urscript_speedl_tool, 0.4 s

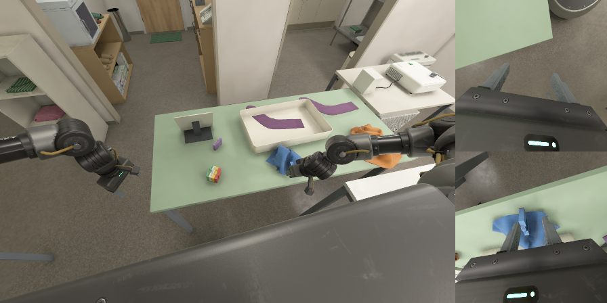R 300 685 345, -4 94 34, -99 2 -15, 44. L -388 624 263, 0 100 0, -31 0 -95, 84. Base. Head -14 56. Camera 1544, 0 83 56, 100 0 0

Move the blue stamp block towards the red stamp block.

speedl(in_tool([0.000, -0.039, 0.001, 0.01, -0.01, 0.06]), a=5) # right
rq_move(153) # right
speedl(in_tool([0.000, 0.000, 0.000, 0.00, 0.00, 0.00]), a=5) # left
rq_move(60) # left
set_base([0.000, 0.000, 0.000])
set_head([0.00, 0.00])
